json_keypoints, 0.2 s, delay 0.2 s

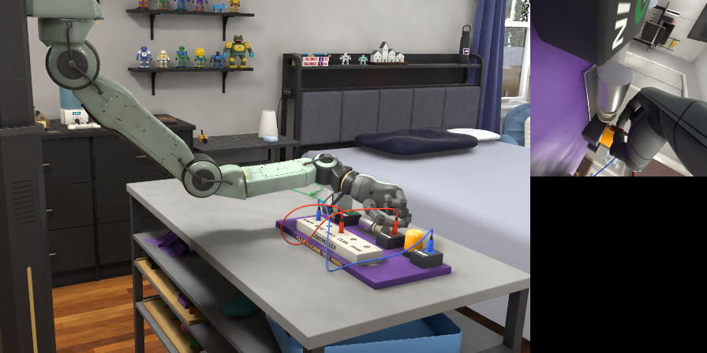R 613 -572 73, -51 -80 -31, 85 -52 -7, 0, tips 22 43 128, 25 66 131, 8 54 76, -14 52 67. Base. Camera -614 -1278 536, 70 67 -24, 69 -72 2
{"arm": {"points": [675.0, -475.8, 110.0, 604.8, -566.6, 73.8, 621.8, -577.1, 72.4], "thumb": [21.7, 43.3, 128.5], "index": [25.1, 66.4, 131.5], "middle": [8.2, 53.9, 75.8], "ring": [-13.6, 51.8, 67.5]}, "base": [0.0, 0.0, 0.000]}

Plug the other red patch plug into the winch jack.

{"arm": {"points": [673.2, -475.6, 97.0, 602.5, -566.1, 60.7, 619.5, -576.5, 59.1], "thumb": [26.3, 64.1, 116.6], "index": [28.9, 45.5, 116.7], "middle": [8.2, 53.6, 76.0], "ring": [-13.6, 51.7, 67.6]}}
